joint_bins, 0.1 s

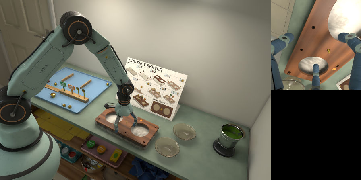R joints 36 34 113 7 29 -40, 362 -270 71, 1 0 -100, 100 -4 1, 105, tips 0 -60 146, 52 30 147, -52 30 147. Torso joints 308. Base. Camera -316 -653 831, 74 36 -56, 48 -88 7

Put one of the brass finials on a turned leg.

126 124 130 127 130 131 182 128 131 129 126 127 128 130 127 128 128 128 128 128
